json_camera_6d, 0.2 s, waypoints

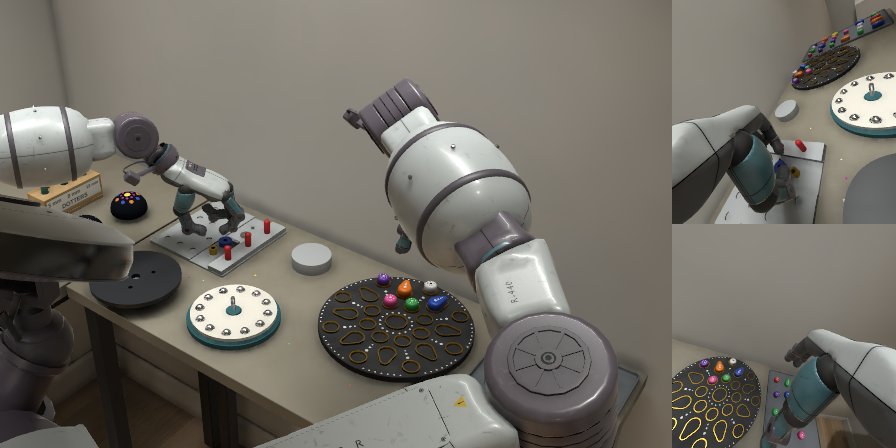R 158 6 1262, -2 84 54, 80 -31 51, 119, tips 21 -14 152, 30 130 154, 6 130 155. L -244 19 1650, 7 84 54, -100 10 -1, 10, tips 24 -37 133, 26 -80 136, 9 -54 93. Camera 962, 2 -84 -54
{"right": {"position": [0.158, 0.006, 1.262], "rotation": [-0.597, -0.444, 0.669, 0.802, -0.308, 0.511], "gripper": 0.119, "thumb": [0.021, -0.014, 0.152], "index": [0.030, 0.130, 0.154], "middle": [0.006, 0.130, 0.155]}, "left": {"position": [-0.244, 0.019, 1.650], "rotation": [0.064, 0.540, -0.839, -0.995, 0.096, -0.015], "gripper": 0.010, "thumb": [0.024, -0.037, 0.133], "index": [0.026, -0.080, 0.136], "middle": [0.009, -0.054, 0.093]}}

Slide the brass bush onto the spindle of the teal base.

{"right": {"position": [0.158, 0.006, 1.262], "rotation": [-0.596, -0.444, 0.669, 0.802, -0.307, 0.511], "gripper": 0.119, "thumb": [0.021, -0.014, 0.152], "index": [0.030, 0.130, 0.154], "middle": [0.006, 0.130, 0.155]}, "left": {"position": [-0.246, 0.028, 1.662], "rotation": [0.066, 0.545, -0.836, -0.996, 0.092, -0.019], "gripper": 0.010, "thumb": [0.024, -0.037, 0.133], "index": [0.026, -0.080, 0.136], "middle": [0.009, -0.054, 0.092]}}
